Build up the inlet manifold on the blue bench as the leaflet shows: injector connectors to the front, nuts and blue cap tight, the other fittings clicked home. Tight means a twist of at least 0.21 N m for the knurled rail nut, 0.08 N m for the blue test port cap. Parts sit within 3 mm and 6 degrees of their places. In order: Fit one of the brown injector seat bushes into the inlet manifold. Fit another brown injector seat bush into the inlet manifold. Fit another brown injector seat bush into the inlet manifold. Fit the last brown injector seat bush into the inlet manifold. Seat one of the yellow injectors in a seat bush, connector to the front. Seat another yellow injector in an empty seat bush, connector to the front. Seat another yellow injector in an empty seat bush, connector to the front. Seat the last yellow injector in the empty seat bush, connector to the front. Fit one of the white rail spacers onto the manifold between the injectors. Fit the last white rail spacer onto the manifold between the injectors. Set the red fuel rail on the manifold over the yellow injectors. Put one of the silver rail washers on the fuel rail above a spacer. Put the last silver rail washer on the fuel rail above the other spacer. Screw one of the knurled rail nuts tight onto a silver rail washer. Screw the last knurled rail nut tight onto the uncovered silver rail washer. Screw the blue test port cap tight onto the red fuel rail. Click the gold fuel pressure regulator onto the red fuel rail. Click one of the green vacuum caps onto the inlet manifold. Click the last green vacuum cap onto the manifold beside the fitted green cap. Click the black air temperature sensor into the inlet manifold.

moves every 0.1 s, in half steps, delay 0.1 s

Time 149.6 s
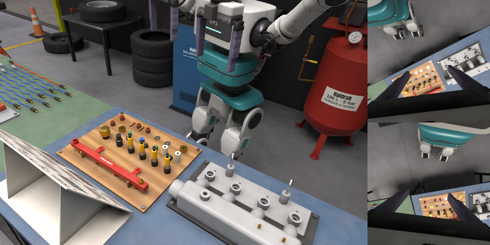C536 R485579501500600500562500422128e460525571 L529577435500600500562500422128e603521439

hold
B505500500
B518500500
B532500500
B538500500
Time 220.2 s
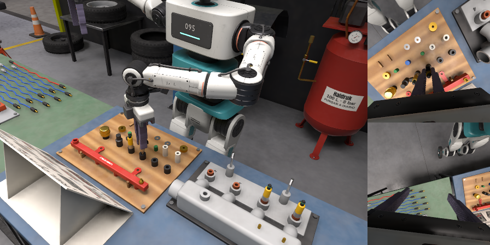C536 R390586533500600500556500417128e419552595 L475643413500600500554500416017e549577400

L575474467500486500500
L586482461502486500500
L590488458502486500500
L592488458500484498500
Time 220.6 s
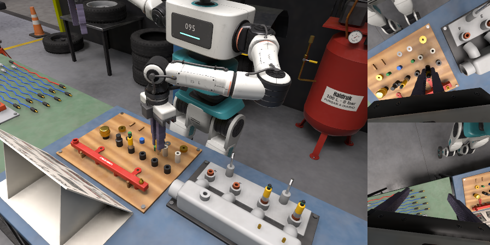C536 R391586533500600500556499417128e419552595 L493638404499600500562501422017e568576397

L590488460500484498500
L590488460502486498500
L592488458502486498500
L590486458500486498500
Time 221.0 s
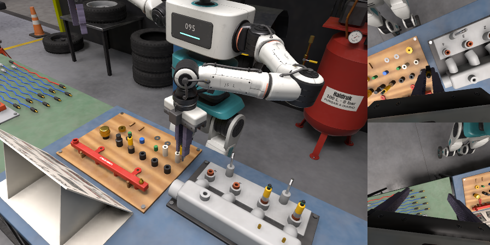C536 R391586533500600500556499417128e418552595 L516635394500600500572501431017e588575399

L590488458500486498500
L590488458500486500500
L590488458500484500500
L590488460500484498500
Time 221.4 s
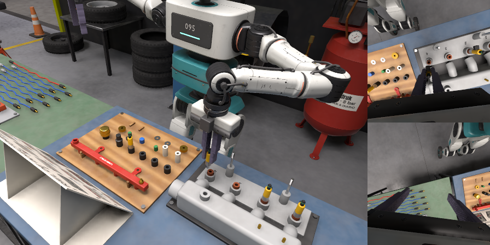C536 R391586533500600500556500417128e418552595 L535633385499600500580501439017e606574405

L586494461500486498500
L577502465500488498500
L550518476
L522530490
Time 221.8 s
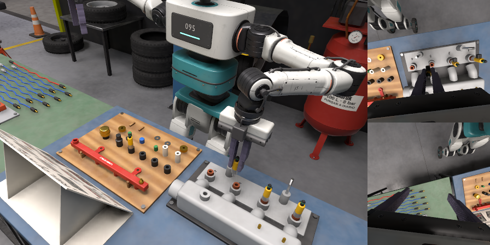C536 R391586533500600500556500417128e419552595 L549634379500600500583500445017e616573411

L506522497
hold
L500500500
hold
L500502500e500514500
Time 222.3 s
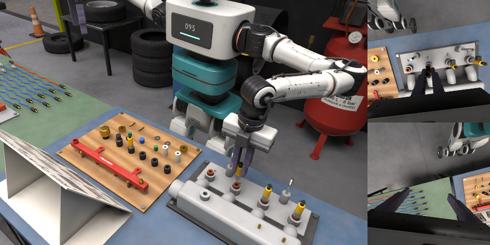C536 R391586533500600500556500417128e419552595 L550637379500600500583500445017e617574411

L500508500500498500500
L502516498
L502518498500498500500
L500518500
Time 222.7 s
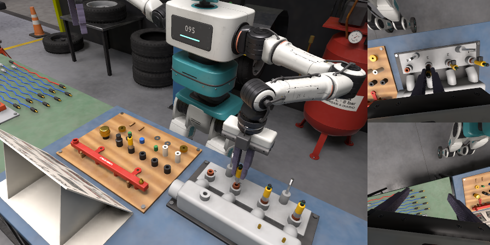C536 R391586533500600500556500417128e419552594 L550640378500600500584500446017e617576411

L498516500
L500516500
L500516500
L500516502
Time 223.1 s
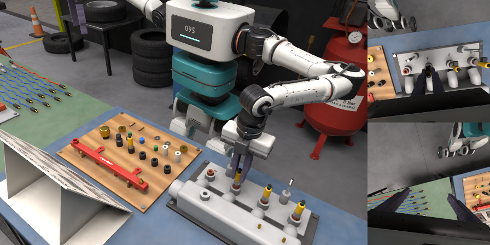C536 R391586533500600500556500417128e419552594 L550644379500600500584500446017e617576411

L500510502
hold
hold
L500502500500500500512
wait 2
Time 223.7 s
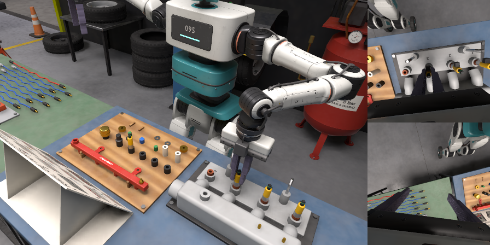C536 R391586533500600500556500417128e419552595 L550644379500600500584500446022e617577411

hold
hold
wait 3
L500476500
L500452500
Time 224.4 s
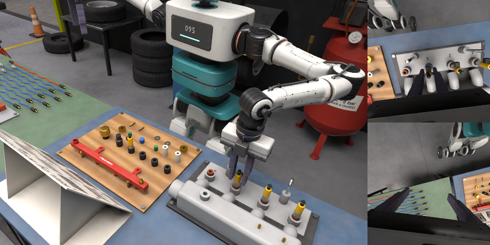C536 R391586533500600500556500417128e419552595 L550643379500600500584500446029e617576411

L498436500500496500500
L491434504500490500500
L459448518502478500500
L425470535502468500505
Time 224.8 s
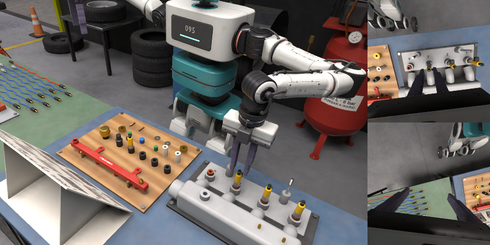C536 R391586533500600500556500417128e419552594 L546629380500600500589500454029e614575409

L409490544500464500500e436496462
L403500547500464500500
L402504550500464500500
L402506550500464500500
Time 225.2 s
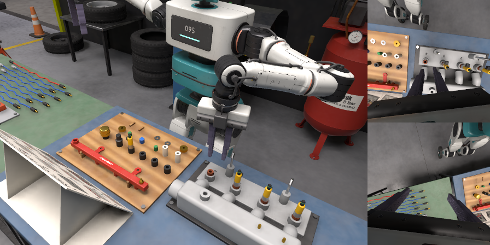C536 R391586533500600500556500417128e419552594 L525628391501600500598499480034e598575401

L401504548500464502500
L401504548500462502500
L403504547500462502500
Re500500500 L403504547500464502500e405496496
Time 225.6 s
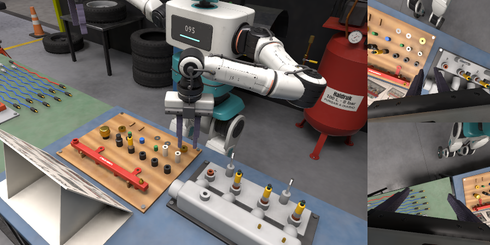C536 R391586533500600500556500417128e419552594 L503629401501600500600499508034e576576397

L401504548500464502500e402490501
L401502548500464502500e400494509
L403502547500464502500
L403502547500464502500
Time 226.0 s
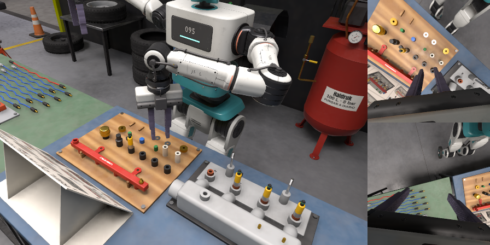C536 R391586533500600500556500417128e419552594 L482630411501600501594499535034e554575399

L405504547500464500500
L413506543498468500500
L437514531498478502500
L463522517499488504500
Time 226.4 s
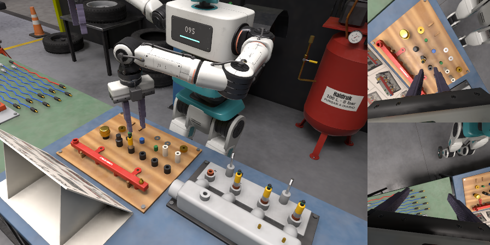C536 R390586533500600500556500417128e419552594 L464631420501600500584499554034e536575406

L485516505500494502500
L496506501
hold
hold
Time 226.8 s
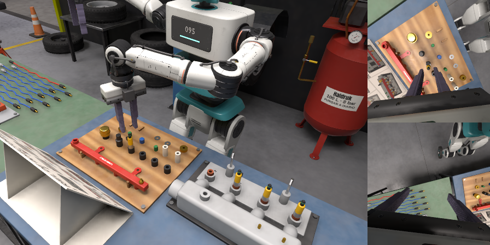C536 R391586533500600500556500417128e419552594 L461634422501600501582499558034e534576407

L500514498
L500528498
L500540498500498500500
L500544500
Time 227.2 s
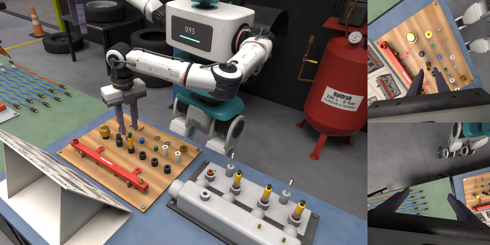C536 R391586533500600500556500417128e419553594 L461639421501600501581499558034e534579407

L500544500500498500500e508514498
L500540500500498502500
L500534500
L500526500
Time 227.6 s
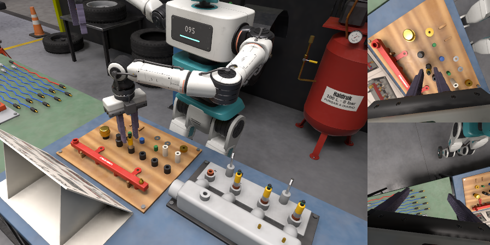C536 R391586533500600500556500417128e419552594 L461647421500600501581500559034e535583407

L500514500
hold
hold
L500498500500500500466
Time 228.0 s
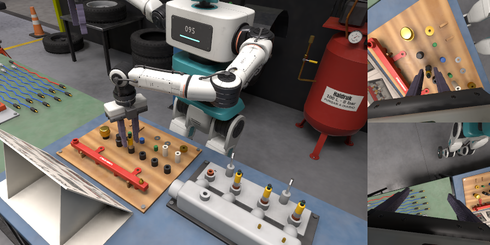C536 R391586533500600500556500417128e419552594 L461650421500600501581500559034e535584407

hold
hold
hold
hold
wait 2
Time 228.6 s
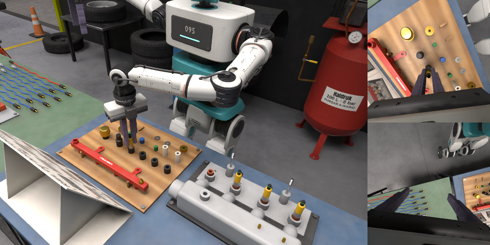C536 R391586533500600500556500417128e419552594 L461650421500600501581500559017e535584407

hold
L500476500
L504454497500504500500
L528454486500518500500
L554468475500530500500
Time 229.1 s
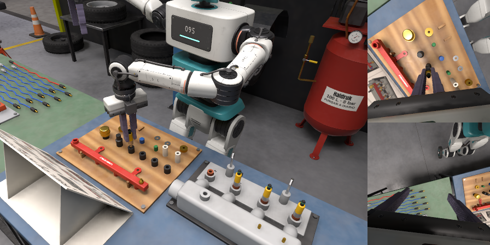C536 R390586533500600500556500417128e419552594 L464642420500600500584500554017e537580405

L570480470500536500500
L575488467500538498500
L575492467500538498500e571494478
L575492467502538498500e576490481
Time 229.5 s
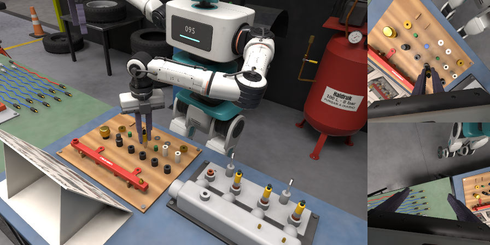C536 R391586533500600500556499417128e419552594 L480639413499600500596501528017e554579399

L577492467502538498500
L577492467500536498500
L577492467500536498500
L577492467500538498500
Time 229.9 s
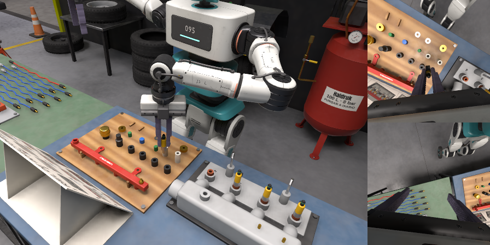C536 R391586533500600500556500417128e419552594 L499637405500600500600500496017e571578397

L577492467500538500500
L575492467500538500500
L575492467502538498500
L577492467502538498500
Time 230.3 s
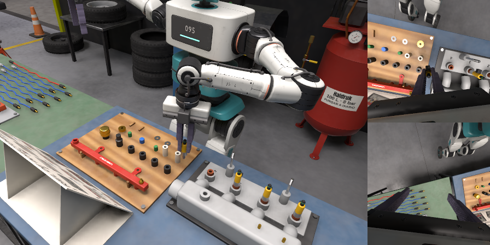C536 R391586533500600500556499417128e419552594 L513636399500600500596501471017e588578399

L577490465500536498500
L573492468500536500500
L557506477500528500500
L536516485500516498500
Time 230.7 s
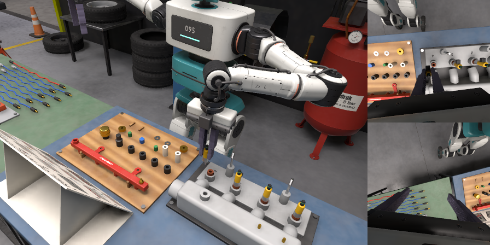C536 R391586533500600500556500417128e419552594 L529635392499600501585501448017e603577403

L517514491
hold
L500500500
hold
L500500500
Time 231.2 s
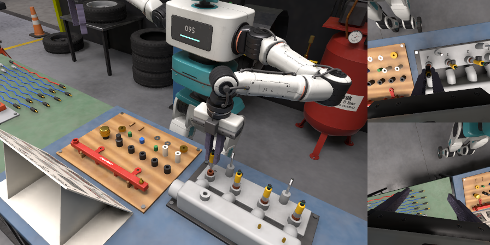C536 R391586533500600500556500417128e419552594 L531637391500600501584500446017e604577404

L500508500500502500500e504496501
L500518500500504500500e504496501
L500518500
L500516500
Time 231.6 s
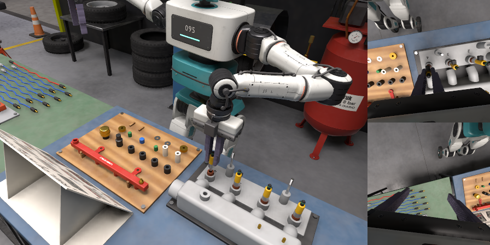C536 R391586533500600500556500417128e419552595 L531640391500600501583500444017e604577404

L500516500
L500518500
L500516500
L500516500
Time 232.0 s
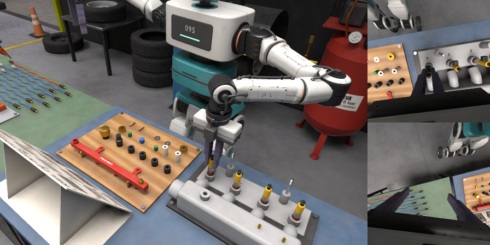C536 R391586533500600500556500417128e419552595 L531643391500600501583500444017e604578404

hold
hold
L500502500500500500512
hold
hold
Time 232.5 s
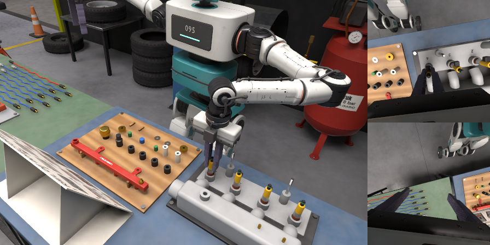C536 R391586533500600500556500417128e419552595 L531644391501600500583500444018e604578404

hold
hold
hold
L500476500
L500450500
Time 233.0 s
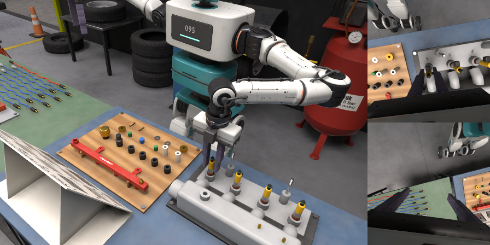C536 R391586533500600500556500417128e419552595 L531644391501600501583500444029e604578404

L496434503
L489434508
L463460528500500500500
L432492550500500500505
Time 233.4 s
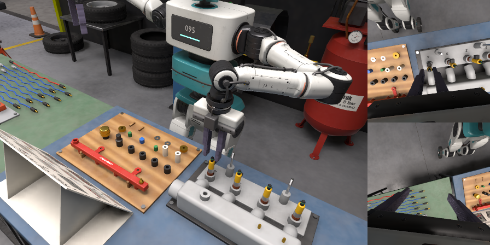C536 R391586533500600500556500417128e419552595 L529631392500600500583500444029e601575402

L416512563500498500500e422500474
L415524565
L424538558
L436550549
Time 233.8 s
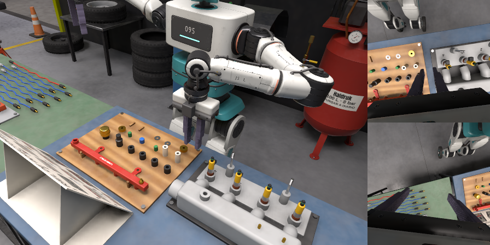C536 R390586533500600500556500417128e419552594 L509635407501600500583499445034e583577398

L461554530
L484548511
L496528503
hold
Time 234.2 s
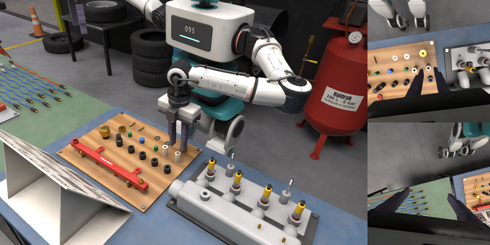C536 R391586533500600500556500417128e419552594 L504645411501600500584500445034e577581397

hold
hold
L500512500
L500526500
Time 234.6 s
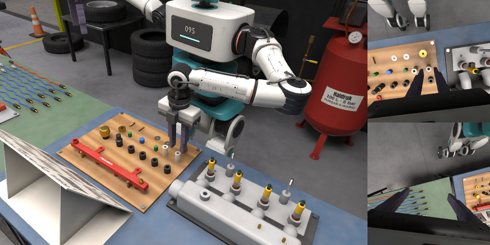C536 R391586533500600500556500417128e419552594 L504646411500600500583500445034e578582397

L500534500
L500536500
L500532500
L500524502
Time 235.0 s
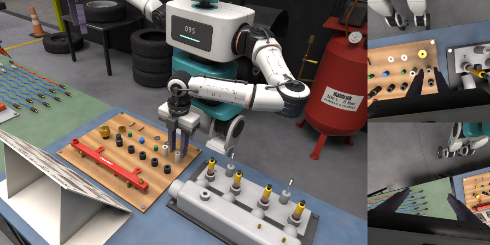C536 R391586533500600500556500417128e419552594 L504653411500600500583500445034e578585398

hold
L500504500
L500500500500500500466
hold
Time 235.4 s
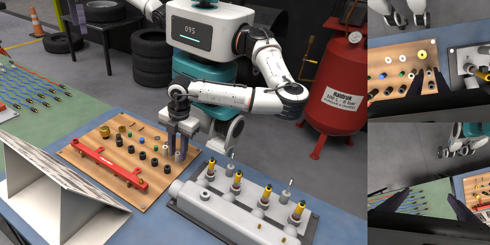C536 R391586533500600500556500417128e419552594 L504655411500600500583500445034e578586398

hold
hold
hold
hold
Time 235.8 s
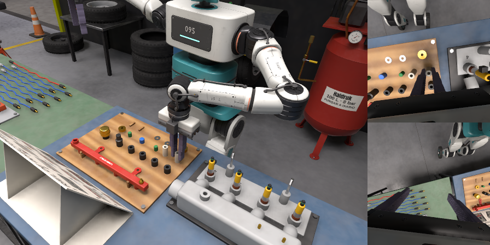C536 R391586533500600500556500417128e419552594 L504655411500600500583500445019e578586398

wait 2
L500478500
L500450500
L502424498e499460496
L509408496
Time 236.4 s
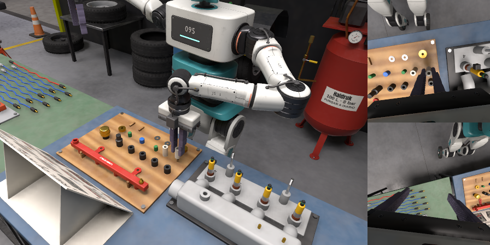C536 R391586533500600500556500417128e419552594 L504645411500600500583500445019e578581397

L526406487
L546416477
L569438466
L583460457
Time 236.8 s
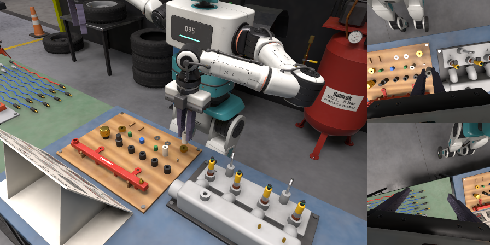C536 R390586533500600500556500417128e419552594 L514627406499600500583500445019e587574398

L591476454
L593482454
L595486453
L594488451
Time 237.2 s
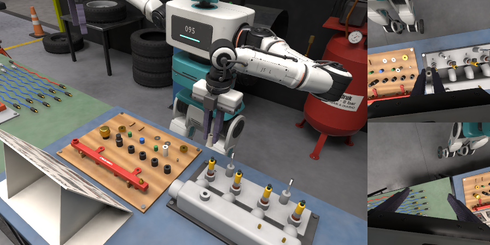C536 R391586533500600500556499417128e419552594 L537622395499600500583501445019e607573405

L594488451
L595486453
L593486454
L595488453
